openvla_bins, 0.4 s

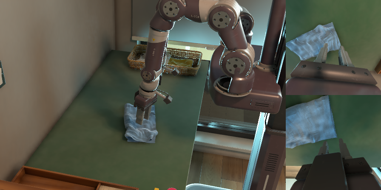R 51 -8 1684, -9 85 52, 3 -52 85, 37. L -1 96 1455, -14 82 56, -56 40 -73, 37. Base. Camera 1744, 2 -85 -53

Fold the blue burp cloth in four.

126 130 130 128 129 125 100 120 124 133 119 178 156 99 128 128 128
